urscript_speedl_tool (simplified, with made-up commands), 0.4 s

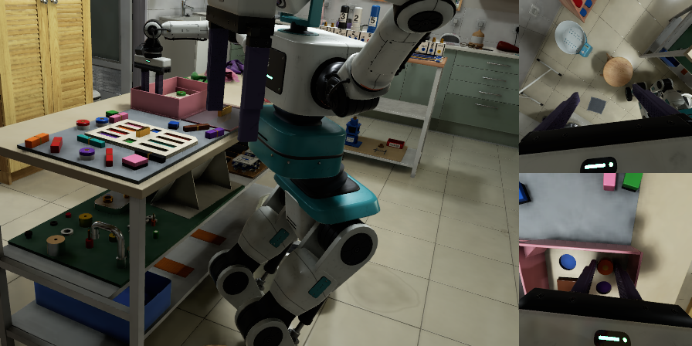R -347 470 1707, 0 100 0, -89 0 46, 45. L -22 184 638, 0 100 0, -38 0 92, 128. Base. Camera 508, 4 38 92, 99 -10 0

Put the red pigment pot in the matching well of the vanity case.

right: speedl(in_tool([0.015, 0.001, -0.126, 0.00, 0.00, 0.00]), a=5)
right: rq_move(166)
left: speedl(in_tool([0.000, 0.000, 0.000, 0.00, 0.00, 0.00]), a=5)
left: rq_move(0)
set_base([0.000, 0.000, 0.000])
